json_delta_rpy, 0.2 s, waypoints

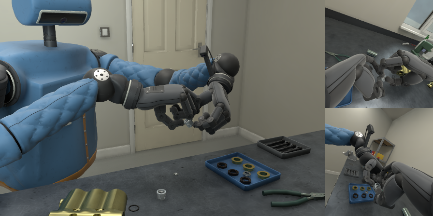R 582 -135 146, 45 38 -80, 81 19 55, 6, tips 16 29 108, 25 59 109, 6 45 63, -14 42 56. L 585 -130 135, -62 -53 -58, -74 64 20, 11, tips 17 -27 107, 26 -65 109, 6 -44 71, -13 -40 64. Camera 757 -779 365, -34 90 -27, 94 35 0

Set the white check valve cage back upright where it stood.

{"right": {"position": {"x": -10.5, "y": -14.6, "z": -5.0}, "grip": 0.00, "thumb": {"thumb_x": 1.4, "thumb_y": 7.0, "thumb_z": -3.0}, "index": {"index_x": 0.0, "index_y": -6.1, "index_z": -3.3}, "middle": {"middle_x": 0.0, "middle_y": 0.0, "middle_z": -0.1}, "ring": {"ring_x": 0.1, "ring_y": 0.0, "ring_z": -0.1}}, "left": {"position": {"x": 15.2, "y": 16.5, "z": 10.0}, "rotation": {"roll": 0.3, "pitch": -0.3, "yaw": 0.0}, "thumb": {"thumb_x": -0.1, "thumb_y": 0.4, "thumb_z": -0.1}, "index": {"index_x": 0.3, "index_y": -0.1, "index_z": 0.4}, "middle": {"middle_x": 0.0, "middle_y": 0.3, "middle_z": 3.2}, "ring": {"ring_x": -0.1, "ring_y": 0.0, "ring_z": 1.2}}}
